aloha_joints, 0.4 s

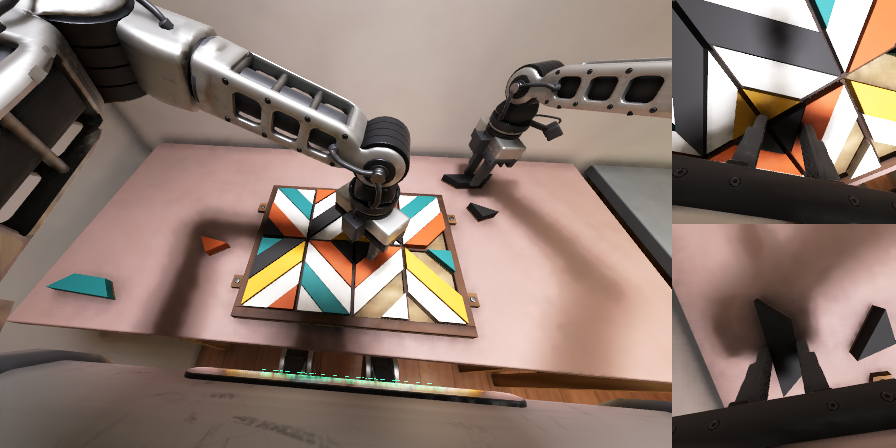R joints 100 38 -122 67 -72 69 109, 549 -303 31, 0 0 -100, -100 -8 0, 30. L joints 100 7 -109 107 -86 70 52, 327 -32 43, 0 0 -100, -71 -70 0, 39. Torso joints 352. Base. Head 4 55. Camera 112 5 414, 57 4 -82, 7 -100 0
[1.740, 0.121, -1.909, 1.869, -1.496, 1.220, 0.910, 0.36, 1.739, 0.669, -2.136, 1.176, -1.257, 1.205, 1.903, 0.27, 0.352, 0.000, 0.000, 0.000, 0.070, 0.959]

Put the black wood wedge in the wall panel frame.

[1.744, 0.120, -1.905, 1.869, -1.491, 1.223, 0.909, 0.40, 1.747, 0.671, -2.135, 1.179, -1.255, 1.213, 1.903, 0.00, 0.352, 0.000, 0.000, 0.000, 0.069, 0.958]
